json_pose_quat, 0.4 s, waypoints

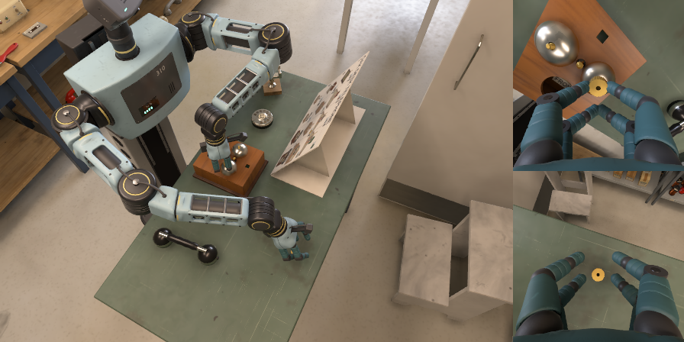R 698 -56 924, 41 25 -88, 50 -86 0, 36, tips 19 -26 131, 19 26 131, -19 26 131, -19 -27 131. L 353 0 972, 0 0 -100, 79 -61 1, 17, tips 18 16 129, 19 -17 130, -19 -5 126, -19 5 126. Base. Camera 876 -399 1953, -36 39 -85, 78 62 -5
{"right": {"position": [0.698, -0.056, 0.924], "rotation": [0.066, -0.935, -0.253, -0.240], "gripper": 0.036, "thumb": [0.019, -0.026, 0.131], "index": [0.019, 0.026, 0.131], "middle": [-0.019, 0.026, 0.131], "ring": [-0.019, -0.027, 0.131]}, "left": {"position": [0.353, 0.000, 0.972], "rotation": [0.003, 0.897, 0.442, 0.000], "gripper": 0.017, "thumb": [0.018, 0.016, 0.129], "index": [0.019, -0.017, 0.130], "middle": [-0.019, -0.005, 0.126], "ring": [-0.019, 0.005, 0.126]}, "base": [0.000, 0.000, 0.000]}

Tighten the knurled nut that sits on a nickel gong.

{"right": {"position": [0.697, -0.056, 0.924], "thumb": [0.019, -0.027, 0.131], "middle": [-0.019, 0.027, 0.131]}, "left": {"position": [0.345, 0.018, 0.973], "rotation": [0.001, 0.997, -0.074, -0.002], "gripper": 0.002, "thumb": [0.019, -0.013, 0.112], "index": [0.019, 0.028, 0.096], "middle": [-0.019, 0.028, 0.099], "ring": [-0.019, -0.028, 0.099]}}
